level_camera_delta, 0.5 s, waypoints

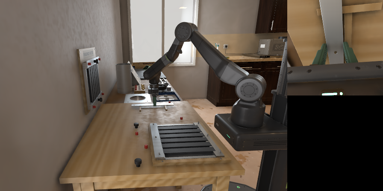R 69 439 1252, 0 100 0, 2 0 -100, 37. Base. Camera 464, -1 29 96, 100 3 0

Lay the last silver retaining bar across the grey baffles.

R517464469500488500463 B500500500
